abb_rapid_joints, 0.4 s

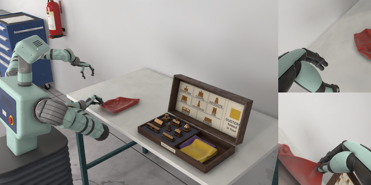R joints 58 14 -73 107 5 -132 123, 498 28 74, 78 -18 -60, 61 0 79, 0, tips 12 38 105, 18 42 106, 2 40 105. L joints 85 87 -70 110 90 -55 63, 570 268 165, 9 -17 -98, -98 13 -12, 46, tips 13 -10 105, 18 -69 106, 3 -69 106. Torso joints 203. Base. Camera -414 -1411 953, 58 69 -43, 76 -66 -3
T_ROB_R: MoveAbsJ [58.1,13.9,-72.6,106.7,5.5,-132.1,122.8], vmax, fine, tool0;
T_ROB_R: g_MoveTo 0.0;
T_ROB_R: Set_thumb [11.8,37.8,105.0];
T_ROB_R: Set_index [18.5,42.4,105.6];
T_ROB_R: Set_middle [2.0,40.3,105.4];
T_ROB_L: MoveAbsJ [85.0,86.6,-70.0,110.2,89.9,-54.6,62.8], vmax, fine, tool0;
T_ROB_L: g_MoveTo 46.3;
T_ROB_L: Set_thumb [12.7,-9.9,104.5];
T_ROB_L: Set_index [18.0,-68.8,105.7];
T_ROB_L: Set_middle [3.4,-68.9,105.7];
Set_torso [202.5];
Set_base [0.0,0.0,0.0];

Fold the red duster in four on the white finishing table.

T_ROB_R: MoveAbsJ [62.2,13.0,-56.3,111.1,24.6,-130.8,110.4], vmax, fine, tool0;
T_ROB_R: g_MoveTo 0.1;
T_ROB_R: Set_thumb [14.6,55.9,97.9];
T_ROB_R: Set_index [16.3,28.6,99.7];
T_ROB_R: Set_middle [3.7,34.3,102.3];
T_ROB_L: MoveAbsJ [81.6,90.1,-68.8,109.5,97.4,-46.7,57.9], vmax, fine, tool0;
T_ROB_L: g_MoveTo 48.4;
T_ROB_L: Set_thumb [12.6,-8.8,104.5];
T_ROB_L: Set_index [18.0,-69.5,105.7];
T_ROB_L: Set_middle [3.4,-69.6,105.7];
